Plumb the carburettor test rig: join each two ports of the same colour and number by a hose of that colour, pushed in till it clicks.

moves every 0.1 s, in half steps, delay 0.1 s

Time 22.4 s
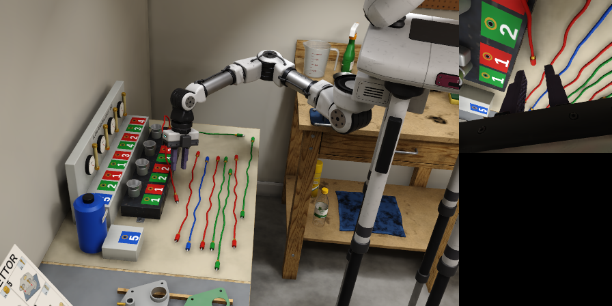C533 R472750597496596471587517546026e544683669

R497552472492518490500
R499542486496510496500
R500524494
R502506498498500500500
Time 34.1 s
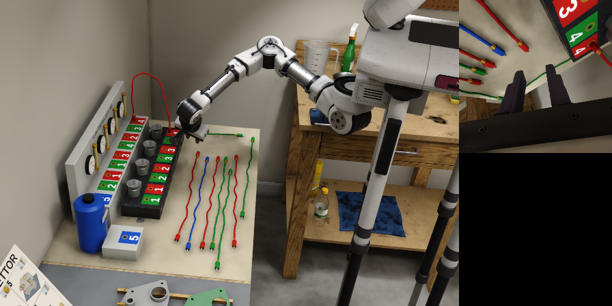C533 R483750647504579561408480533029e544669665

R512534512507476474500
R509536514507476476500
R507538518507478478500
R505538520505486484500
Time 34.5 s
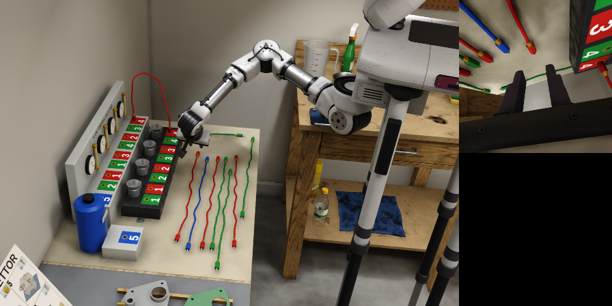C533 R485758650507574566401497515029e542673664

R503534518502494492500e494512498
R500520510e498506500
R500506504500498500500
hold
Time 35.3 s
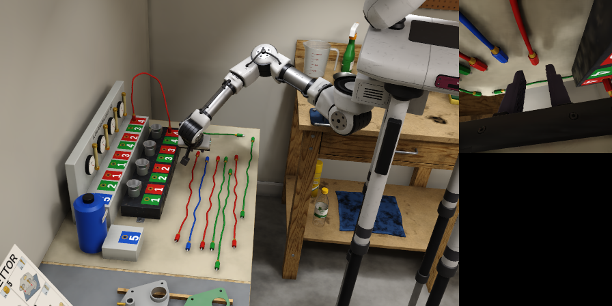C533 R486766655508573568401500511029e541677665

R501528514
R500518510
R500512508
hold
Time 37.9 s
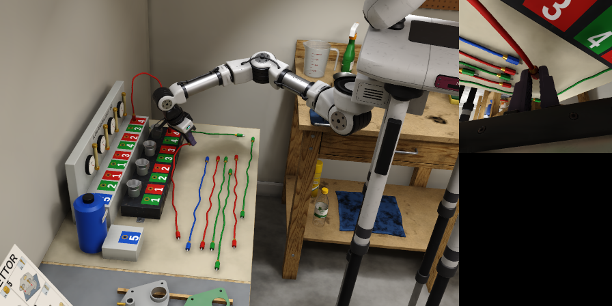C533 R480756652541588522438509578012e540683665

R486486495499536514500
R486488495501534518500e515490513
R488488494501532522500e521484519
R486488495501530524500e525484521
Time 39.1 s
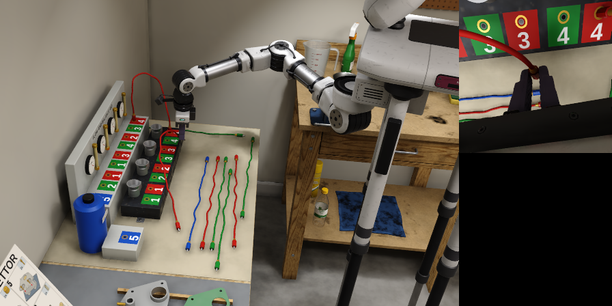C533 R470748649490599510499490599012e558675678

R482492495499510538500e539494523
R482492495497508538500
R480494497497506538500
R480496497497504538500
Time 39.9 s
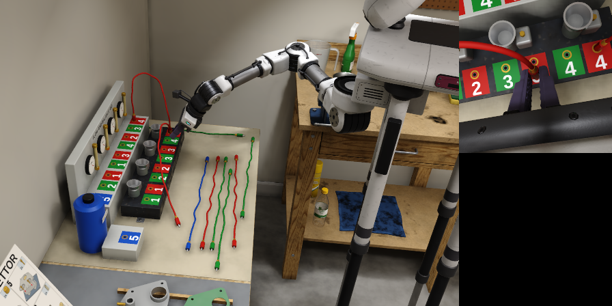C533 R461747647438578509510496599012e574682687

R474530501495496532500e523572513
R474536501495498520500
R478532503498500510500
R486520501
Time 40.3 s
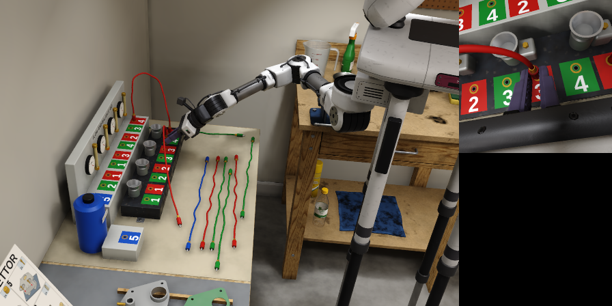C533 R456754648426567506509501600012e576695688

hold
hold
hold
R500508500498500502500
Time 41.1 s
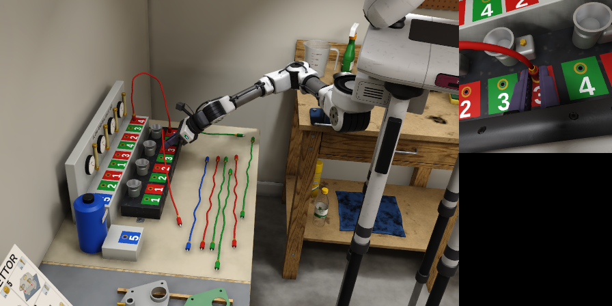C533 R455757647425566506509501600012e576699688

R498538502500500496500e492512496
R496546502e490518494
R496546502498500492500
R498546502
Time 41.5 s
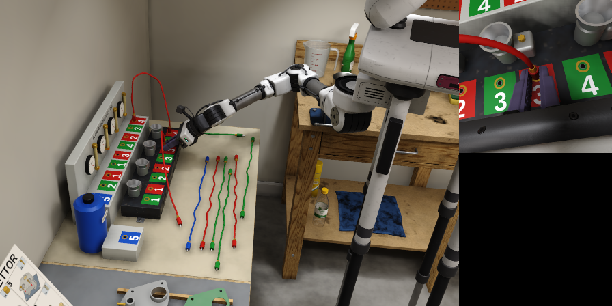C533 R455760647424564506508501600012e576702688

R498542502
R500520502500502492500
R502498502500502494500
R502494502500502496500
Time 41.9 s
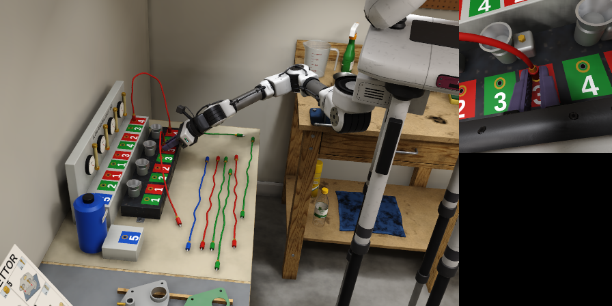C533 R455760647424565505508501600012e576702688

hold
hold
R502494502500500500500
hold
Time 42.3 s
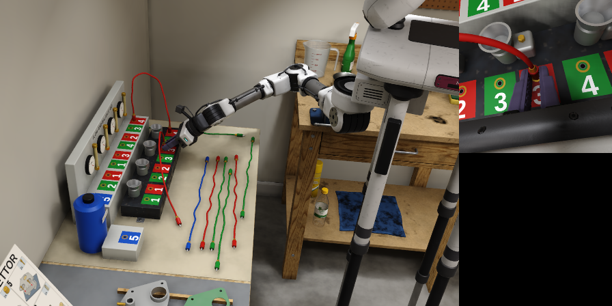C533 R455760647425566505508502600012e576701688

R504494502500500500514
R504492502
hold
hold
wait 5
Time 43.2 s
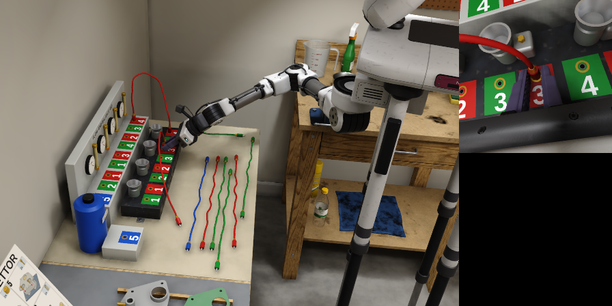C533 R455759648425566505508502600026e576700688

R500500500
hold
hold
hold
R518484497500500500503e512484506
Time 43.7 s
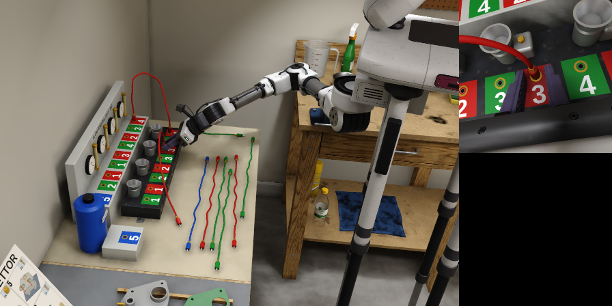C533 R455759648425566505508501600026e576700688

R538468497498500498500e526466511
R556452494492498488500
R562448488483496477500
R551456472479496469500
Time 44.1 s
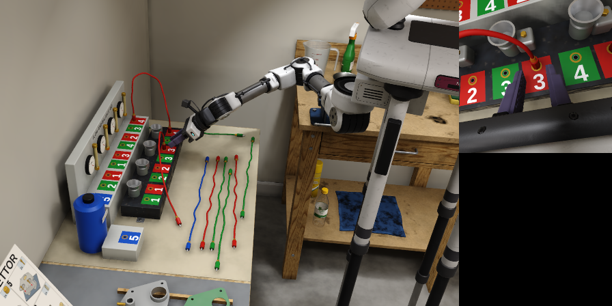C533 R464751646429570502508505600029e583688690

R538468452479496467500
R524478439481498467500
R515484433481500465500e451468480
R511488432483500465500e443476476
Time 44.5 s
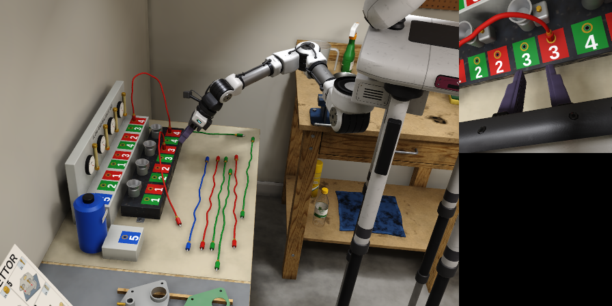C533 R472744636447584489510519598029e578678688

R509490430485502465500e437488472
R507496430487504462500e435498471
R505498432487506462500e431500465
R503498432489510464500e432496461
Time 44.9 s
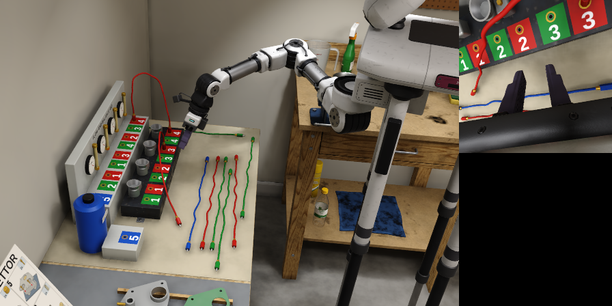C533 R473743621471594479518526595029e564676681

R501498432491512466500e434498459
R501502432491514466500e434502455
R499504432491516466500
R499504432493518466500
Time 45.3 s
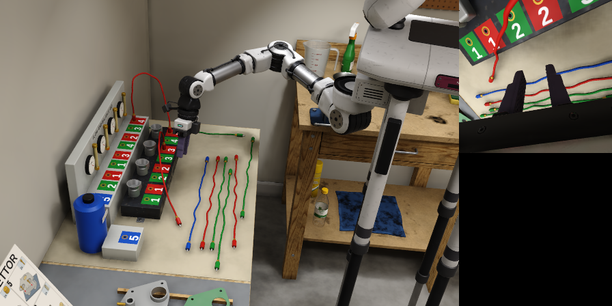C533 R474743606494596474534527590029e549677672

R499506432495520468500
R499508432497524470500
R499510432497526472500e454510452
R499512432495526472500e460508454
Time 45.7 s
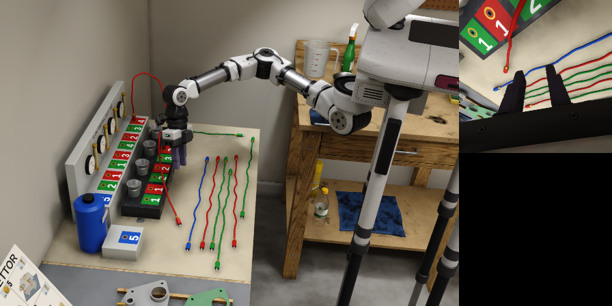C533 R473744593510595470552521583029e540679664

R497514432495528474500e464518457
R497516434495530476500e468522461
R498520436497532480500e475516465
R500526438497532482500
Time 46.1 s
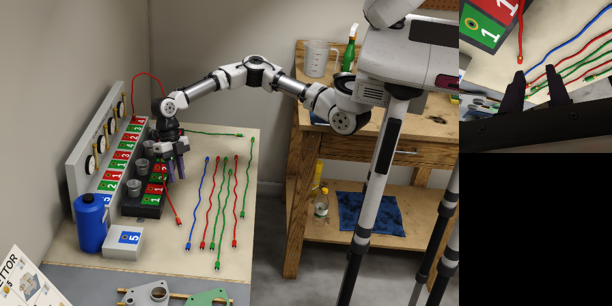C533 R473748577522590462573510567029e530683652

R502530440495534482500
R502540450495534484500
R505546462496530488500
R505544474496520492500
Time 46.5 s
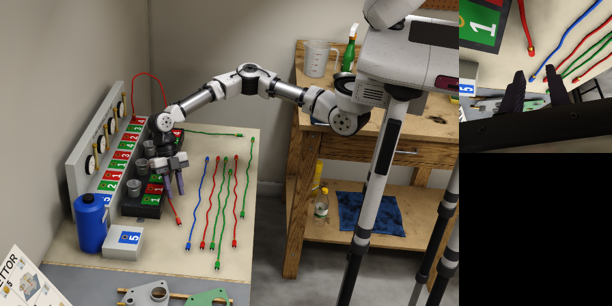C533 R473754566523586455587502549029e528688649

R505538484498510496500e498518498
R504524492e498506498
Re498498502
hold
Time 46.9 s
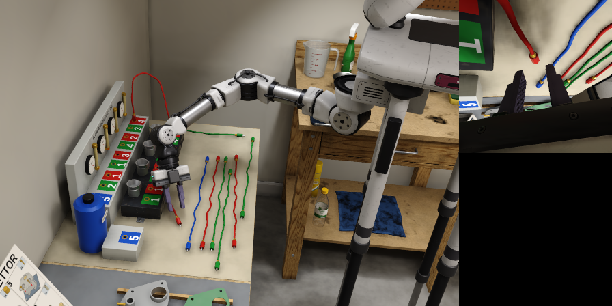C533 R474762562522585451592499540029e527692648

hold
R504518494498500500497
R505538486496500498500
R505540486
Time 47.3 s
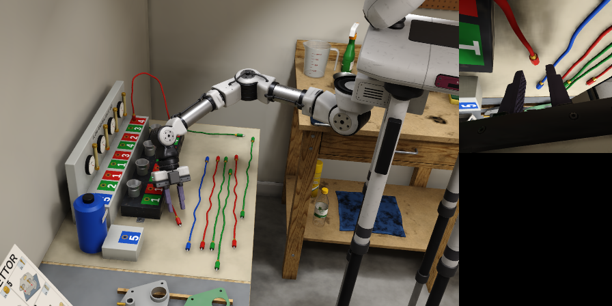C533 R474763561522584451592500540029e527693648

R504530490
R504518494
R502512494
hold
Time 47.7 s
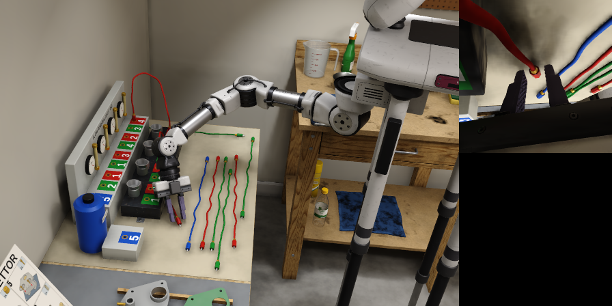C533 R475770559522584450591500540026e527698647

R500504500
R500500502500500500474
hold
R500500500
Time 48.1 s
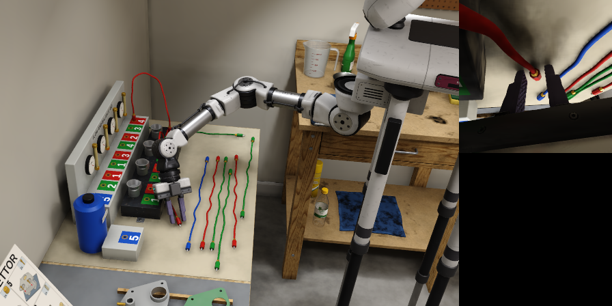C533 R475771559523584450591500540025e527698647

hold
hold
hold
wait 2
R498476504504500502500
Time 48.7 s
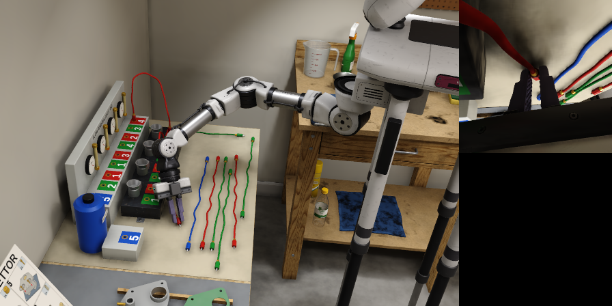C533 R475771559522584450592500540012e527698647

R494452510508498506500e500454504
R485434523517494513500e502428502
R477426533523490519500e502414494
R468426541529488521500e501416486
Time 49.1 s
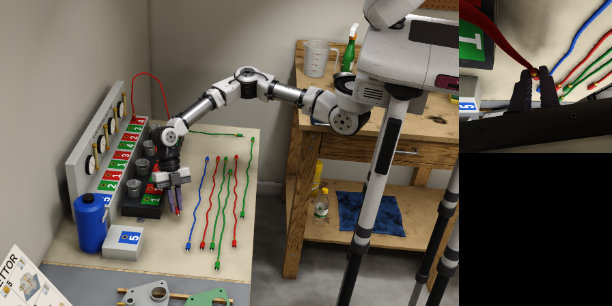C533 R472758563516590461590503544012e527684647

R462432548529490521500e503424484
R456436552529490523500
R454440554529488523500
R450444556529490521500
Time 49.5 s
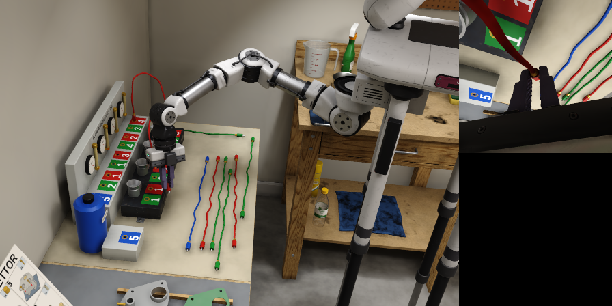C533 R463744574503598482585507553012e528669643

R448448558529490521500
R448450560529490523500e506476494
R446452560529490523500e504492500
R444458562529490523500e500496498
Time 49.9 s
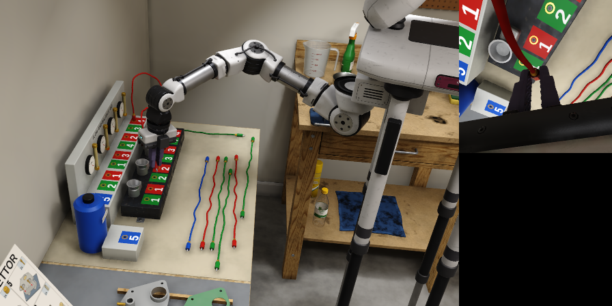C533 R452733588488599503579508560013e529664642

R442462562529490523500e500500500
R440466562529488523500e498504500
R438476564529488523500e500498498
R437490567529490523500e498496494
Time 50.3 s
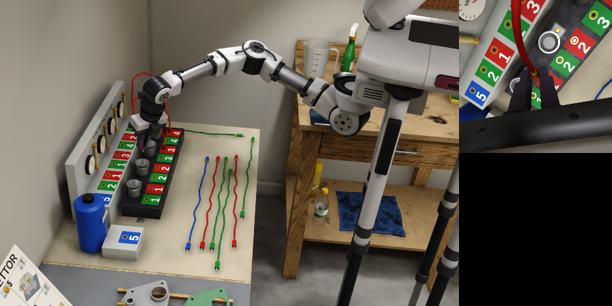C533 R439725602471593523573506568012e529664641

R436506565529490523500e496502494
R440534554529490523500e492516494
R444558546527490523500e488528494
R448570542523492519500e484536491
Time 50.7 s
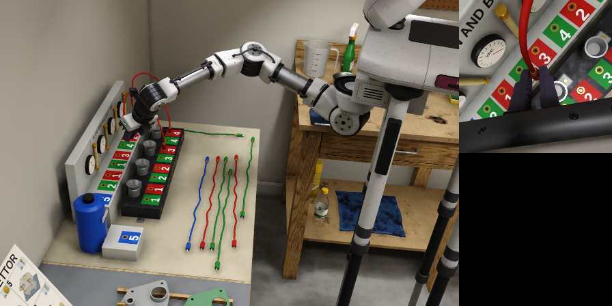C533 R426732614454580539567502575012e527667640

R453566538517494513500
R465554527508496508500
R477538521
R488520510
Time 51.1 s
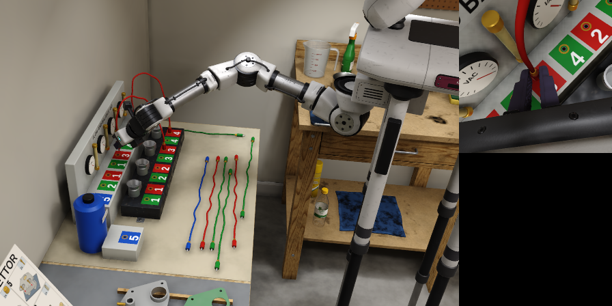C533 R419742620448574543564500577012e525673639

R496506502500500500500
hold
hold
hold
R500508500
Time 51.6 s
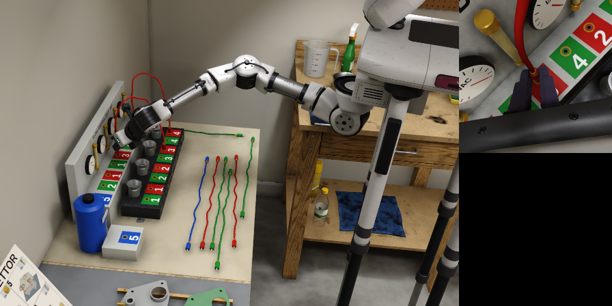C533 R418744621448574544564500577012e524676638

R500516498500500502500
R500520498
R500522500
R500528502e494512494
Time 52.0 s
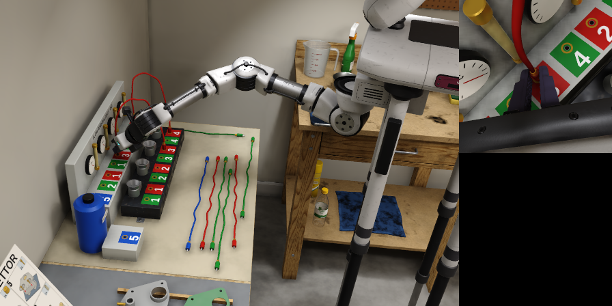C533 R418747621447573544564500577012e524678638

R498542502498500498500e492520492
R496550502498500494500e494524492
R496556502
hold
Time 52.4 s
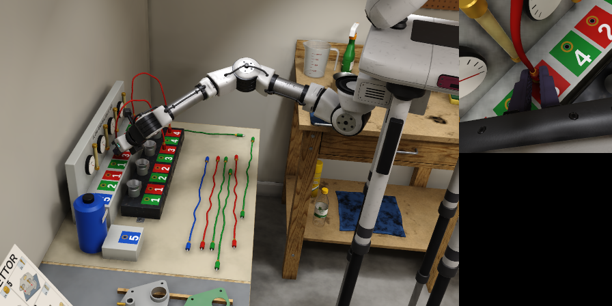C533 R418748621447572545564500576012e523678637

R498542502
R500520502496498494500
R500498500498498496500
R502494500
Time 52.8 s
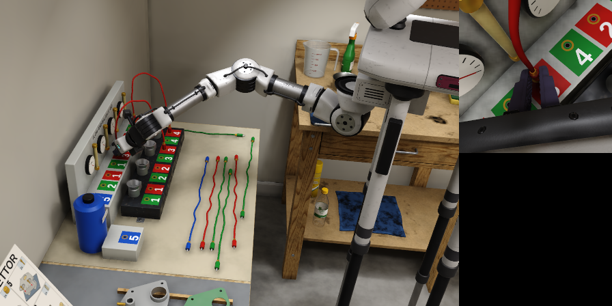C533 R418749621447572544564500577012e523678638

hold
hold
hold
R502492500500500500514
hold
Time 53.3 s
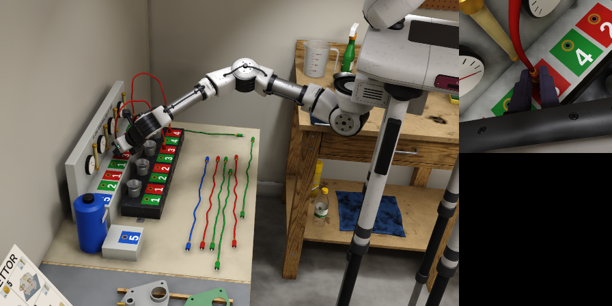C533 R418749621447573544564500577012e524678638

hold
hold
hold
hold
